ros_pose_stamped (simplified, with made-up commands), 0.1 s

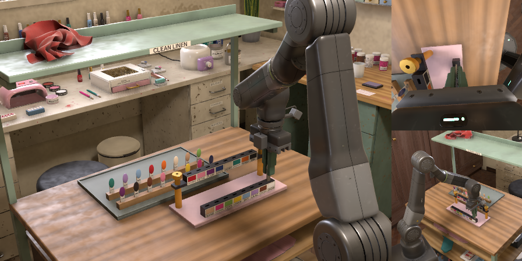R 497 -45 74, 0 0 -100, -96 -28 0, 5. Base. Camera -573 523 706, 87 -29 -39, -33 -94 -3
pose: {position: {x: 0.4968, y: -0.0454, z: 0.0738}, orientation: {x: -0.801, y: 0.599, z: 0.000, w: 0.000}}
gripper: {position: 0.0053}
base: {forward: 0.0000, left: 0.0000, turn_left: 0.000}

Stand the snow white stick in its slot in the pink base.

pose: {position: {x: 0.4970, y: -0.0462, z: 0.0682}, orientation: {x: -0.801, y: 0.599, z: 0.000, w: 0.000}}
gripper: {position: 0.0003}
base: {forward: -0.0001, left: 0.0000, turn_left: 0.000}
